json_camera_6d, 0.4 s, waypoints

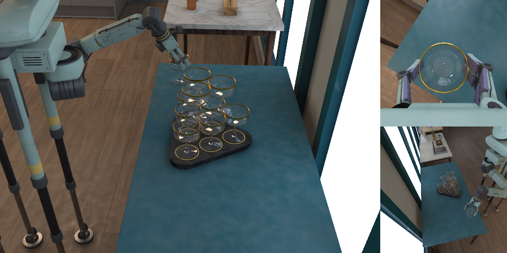R -45 -287 1751, 43 56 71, 47 53 -71, 90. Base. Camera 933, 1 -80 -60
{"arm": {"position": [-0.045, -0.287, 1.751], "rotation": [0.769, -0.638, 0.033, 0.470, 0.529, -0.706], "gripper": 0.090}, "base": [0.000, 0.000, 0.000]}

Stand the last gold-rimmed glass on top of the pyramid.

{"arm": {"position": [-0.020, -0.337, 1.601], "rotation": [0.829, -0.554, -0.075, 0.313, 0.571, -0.759], "gripper": 0.086}, "base": [0.000, 0.000, 0.000]}
